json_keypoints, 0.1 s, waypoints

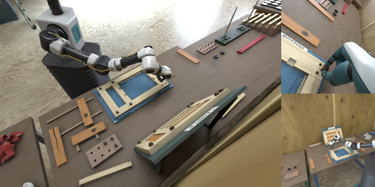R 708 -190 908, 4 3 -100, 70 71 5, 2, tips 15 35 124, 16 59 125, 7 45 63, -10 43 56, -22 42 51. Base. Camera 718 -814 1560, -16 60 -79, 98 18 -6
{"arm": {"points": [703.4, -193.6, 1027.6, 700.2, -197.2, 907.2, 715.4, -181.8, 908.2], "thumb": [15.5, 35.2, 124.0], "index": [15.7, 58.8, 125.3], "middle": [6.6, 44.9, 62.7], "ring": [-10.3, 42.9, 56.2], "little": [-22.0, 42.0, 50.7]}, "base": [0.0, 0.0, 0.000]}

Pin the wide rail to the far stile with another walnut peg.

{"arm": {"points": [703.2, -193.6, 1024.2, 700.6, -196.8, 903.9, 714.6, -182.6, 904.8], "thumb": [16.2, 47.9, 120.1], "index": [17.7, 46.0, 121.3], "middle": [6.5, 45.1, 63.3], "ring": [-10.6, 42.4, 55.9], "little": [-21.6, 41.9, 50.6]}, "base": [-0.4, -0.2, 0.000]}
